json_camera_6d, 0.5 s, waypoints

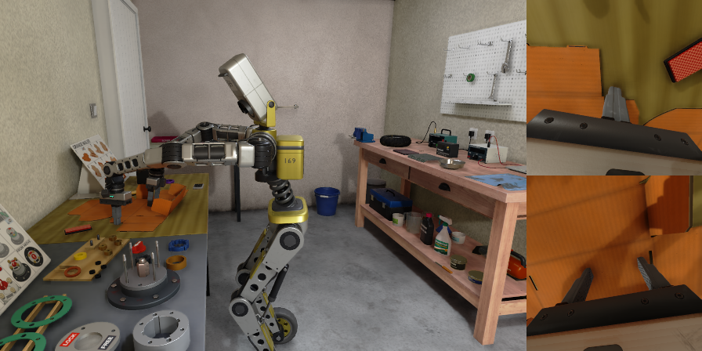R -509 117 1586, -18 95 25, 3 -25 97, 80. L -575 181 1348, -1 98 17, -97 -5 22, 0. Base. Camera 514, -1 -97 -24
{"right": {"position": [-0.509, 0.117, 1.586], "rotation": [-0.984, -0.178, -0.015, 0.030, -0.247, 0.969], "gripper": 0.080}, "left": {"position": [-0.575, 0.181, 1.348], "rotation": [-0.225, 0.167, -0.960, -0.974, -0.053, 0.219], "gripper": 0.000}, "base": [0.000, 0.000, 0.000]}

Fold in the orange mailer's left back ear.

{"right": {"position": [-0.509, 0.141, 1.593], "rotation": [-0.986, -0.169, -0.009, 0.035, -0.254, 0.967], "gripper": 0.080}, "left": {"position": [-0.575, 0.182, 1.360], "rotation": [-0.226, 0.136, -0.965, -0.955, -0.228, 0.191], "gripper": 0.000}, "base": [0.000, 0.000, -0.001]}
